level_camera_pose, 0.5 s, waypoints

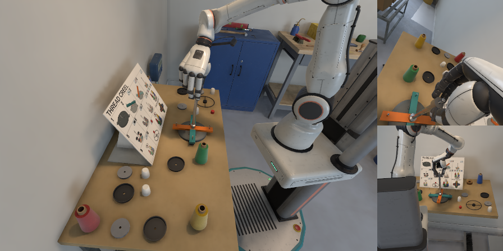R 71 433 699, 1 100 0, -39 0 -92, 18, tips 21 46 177, 34 85 178, 9 86 178, -14 57 93, -30 55 84. Base. Camera 666, 5 66 75, 100 -8 0
R518608425501600500461500408018t500500500i500500500m500500500r500500500l500500500 B500500500

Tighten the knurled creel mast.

R518608424500600500405500469001t503530490i498487496m499486494r500500492l501502493
